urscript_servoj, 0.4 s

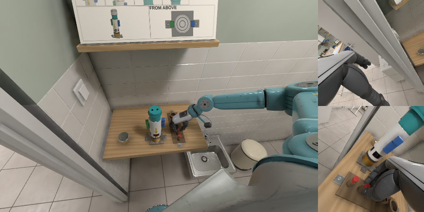R joints 60 74 -87 106 96 -31 -39, 400 -304 52, 0 -1 -100, 53 85 -1, 12, tips 16 31 124, 21 57 126, 4 58 125. L joints 132 72 -60 131 111 -113 63, 284 293 508, 0 0 -100, -100 0 0, 96, tips 15 12 123, 21 -106 124, 4 -106 125. Torso joints 346. Base. Head -28 45. Camera 126 -39 604, 62 -33 -71, -47 -88 0
servoj([1.0475, 1.2932, -1.5205, 1.8516, 1.6701, -0.5384, -0.6859]) # right
rq_move(224) # right
set_thumb([0.016, 0.031, 0.124]) # right
set_index([0.021, 0.057, 0.126]) # right
set_middle([0.004, 0.058, 0.125]) # right
servoj([2.3123, 1.2620, -1.0386, 2.2833, 1.9369, -1.9646, 1.0943]) # left
rq_move(0) # left
set_thumb([0.015, 0.012, 0.123]) # left
set_index([0.021, -0.106, 0.124]) # left
set_middle([0.004, -0.106, 0.125]) # left
set_torso([0.346])
set_base([0.000, 0.000, 0.0000])
set_head([-0.4942, 0.7896])

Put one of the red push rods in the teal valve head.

rq_move(238) # right
set_thumb([0.015, 0.034, 0.124]) # right
set_index([0.021, 0.053, 0.125]) # right
set_middle([0.004, 0.051, 0.125]) # right
set_base([0.000, 0.000, -0.0002])
set_head([-0.4927, 0.7879])
